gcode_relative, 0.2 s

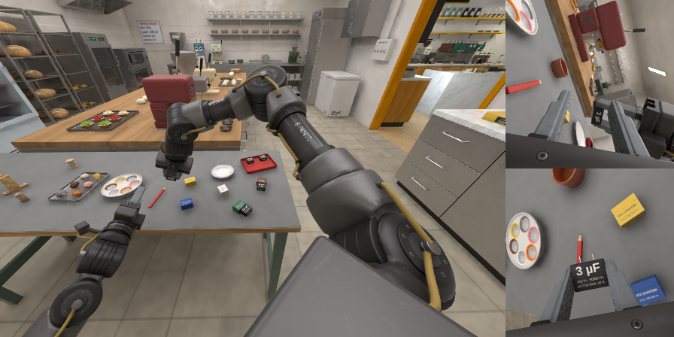R 702 -225 978, 56 7 -83, -53 -74 -42, 37. L 670 -96 978, 78 -63 0, -32 -39 87, 46. Camera 111 -63 1391, 56 -58 -59, -72 -69 0

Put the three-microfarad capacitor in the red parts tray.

T1 G91 G1 X-12.3 Y-54.3 Z-4.2 A-2.4 B1.6 C1.4 S0.0
T2 G91 G1 X11.2 Y-9.3 Z-0.4
